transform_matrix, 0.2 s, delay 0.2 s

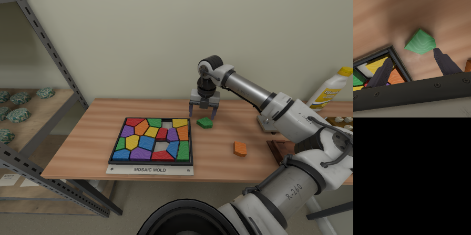R 708 -11 70, 0 0 -100, -1 -100 0, 86. Base. Camera 250 15 503, 69 13 -71, 19 -98 0
matrix: 1.000 -0.012 0.002 0.708 -0.012 -1.000 0.003 -0.011 0.002 -0.003 -1.000 0.070; gripper: 0.086
base: 0.000 0.000 0.000

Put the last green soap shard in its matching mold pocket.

matrix: 0.994 0.109 0.002 0.713 0.109 -0.994 0.001 -0.032 0.002 -0.001 -1.000 0.058
